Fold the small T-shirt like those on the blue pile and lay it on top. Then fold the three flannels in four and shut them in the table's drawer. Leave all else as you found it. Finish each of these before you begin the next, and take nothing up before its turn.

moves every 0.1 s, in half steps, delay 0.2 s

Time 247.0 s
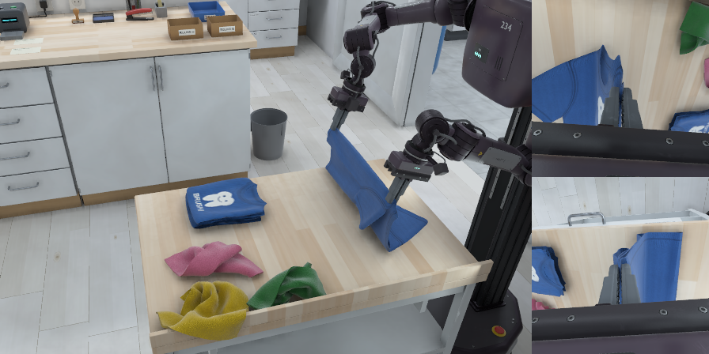C535 R556690592469595491591533526003e595623669 L581691498469595490409468474004e678676522

R479516494501500496500e486490484 L481518493501500496500
R479518494502500494500e483486481 L481518493501500496500
R477520492502500494500e481486478 L478518490502500494500
R476522491502500494500e480486474 L476522491502500494500
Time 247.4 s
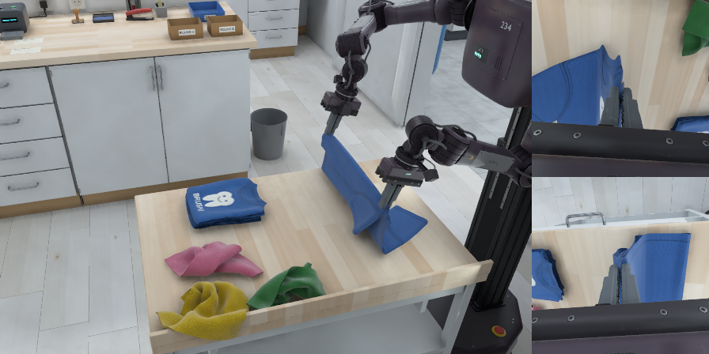C535 R551694590472596492592529526003e593621666 L577694497472596492408471474004e674675521

R474522490502500494500e481486472 L476522491502500494500
R474522490502500494500 L476522491502500494500
R476522491502500494500 L476524491502500494500
R477522492502500494500 L477524492502500494500
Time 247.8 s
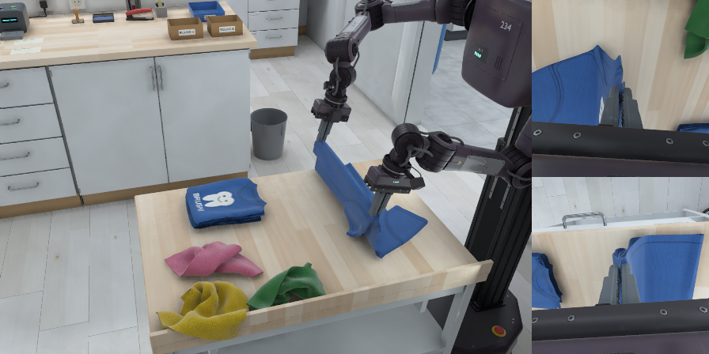C535 R545700588478597493594523527003e588618660 L571700495478597493406477474004e666674518

R477522494504500495500 L477522492502500494500
R477522494504500495500 L477520492502500494500
R477520492501500496500 L479520492502500494500
R479518492501500496500 L481520493501500496500
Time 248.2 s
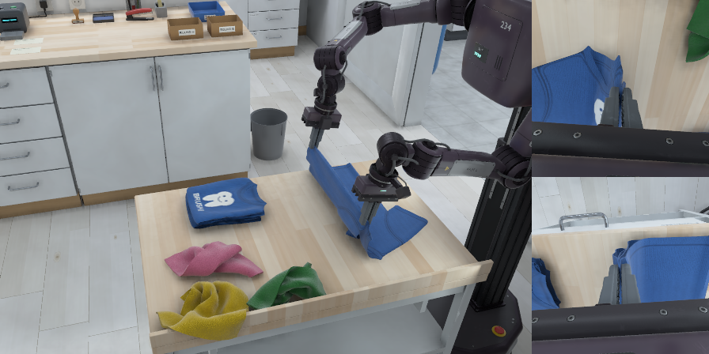C535 R540705587482598495594519527003e586620655 L566705494482598495405481473004e662673516

R483518495502500494500 L481518493501500496500
R483518495 L481518493501500496500
R481520493501500496500 L481520495501500496500
R481522495502500494500 L481520495502500494500
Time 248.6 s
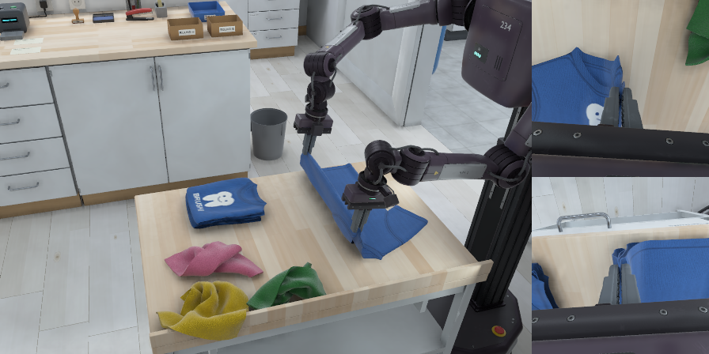C535 R534710585486599496595514527003e584621647 L560710492486599496405486473004e655670512

R481522495502500494500 L481522493502500494500
R481522495502500494500 L481524493502500494500
R481522495504500495500 L481522493502500494500
R481522493501500496500 L479520492501500496500
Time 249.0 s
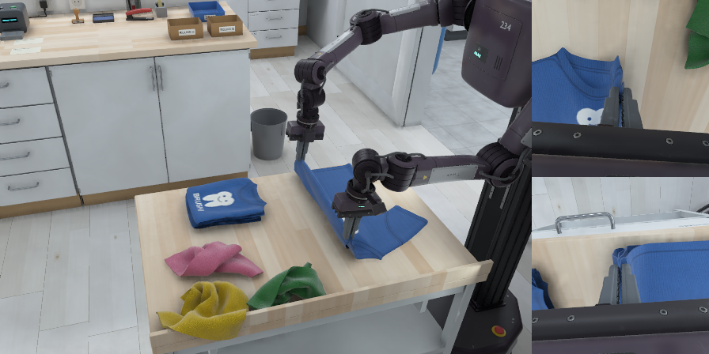C535 R529715584491600497596509527003e582623639 L555715491491600497404491473004e649667510

R481522493501500496500 L481522493501500496500
R481522495502500494500 L483522495502500494500
R483520495504500495500 L483520495
R488524497504502495500 L483518493501500496500
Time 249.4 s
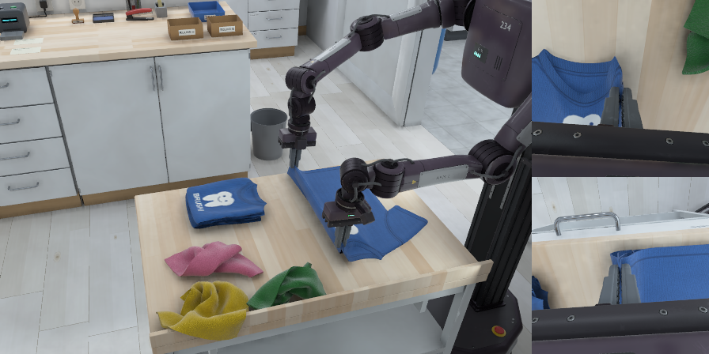C535 R525720582495600498596506528003e582624631 L551720489495600498404494473004e644664508

R502534501502502492500e519508395 L487516494501500496500
R496516499501500496500e529508390 L488512497501500496500
R472486490498500506500e521500425 L492512498
R484488491499500504500e505492474 L492508498501500498500
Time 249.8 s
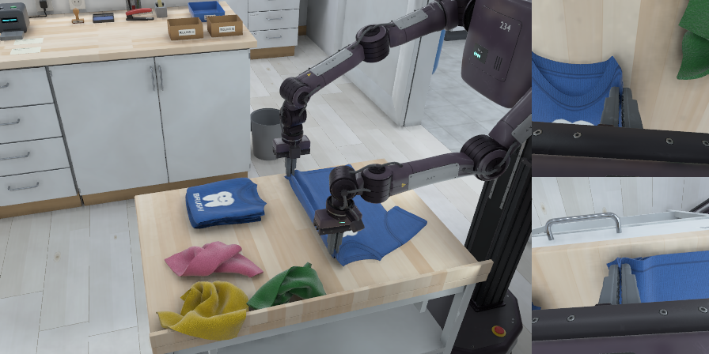C535 R521727581500600500596500527003e585626607 L547725488499600499404498473004e636658505

R506504508503500497500e498494499 L496506499
R511508513 L498502501
hold
hold
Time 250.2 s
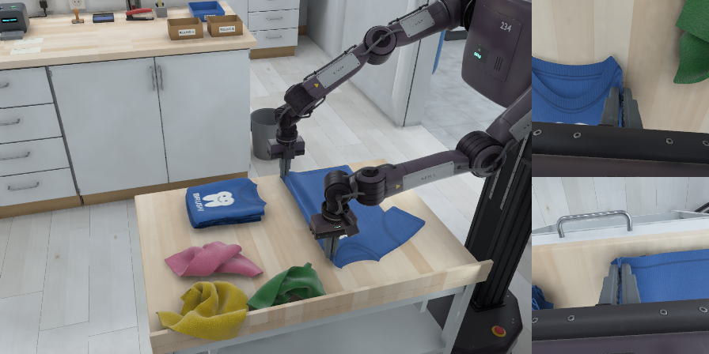C535 R518727580500600500596500527003e585624604 L545727487499600500404499473004e633656504

hold
hold
hold
hold
L503498503
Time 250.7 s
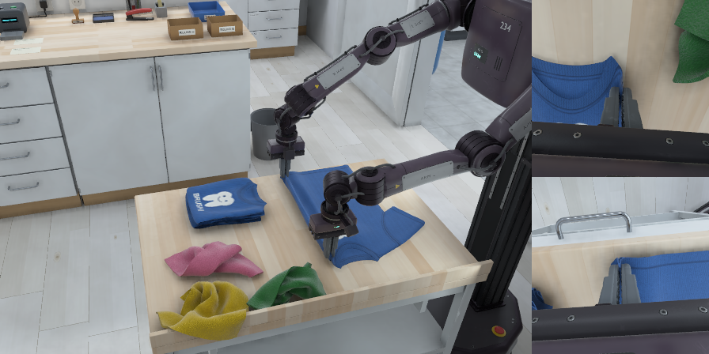C535 R518727580500600500596500527003e585625604 L545727487499600500404499473004e633655504

hold
hold
R507496504500500500529 L504498501500500500528
hold
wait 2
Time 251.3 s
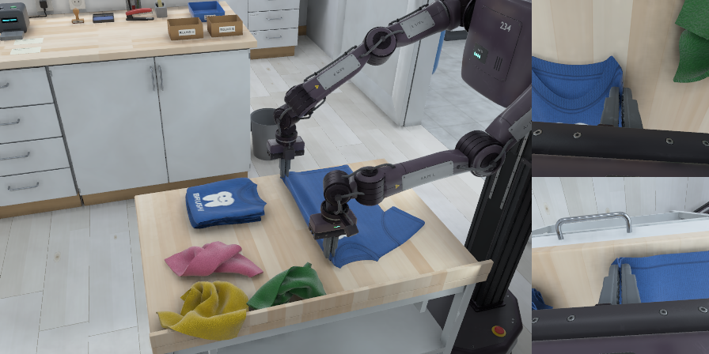C535 R518727580500600500596500527003e586625604 L545727488499600500404499473004e633656504

hold
hold
hold
hold
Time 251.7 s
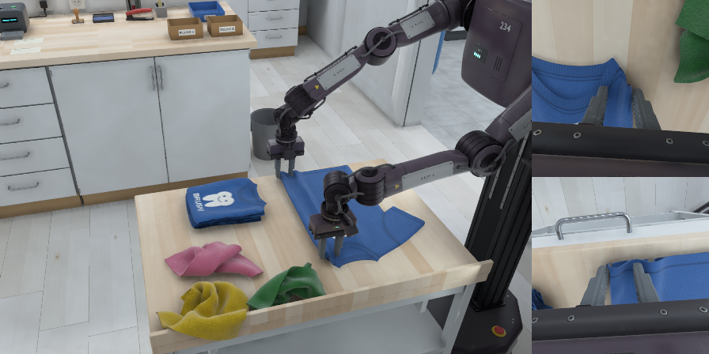C535 R518727580500600500596500527032e586625603 L545727488500600500404499473032e633656504

hold
R509490505 L503490503
R511482505 L503484503
R511472505 L505476504
R512466503 L505468504501500498500
R513462504 L507464504
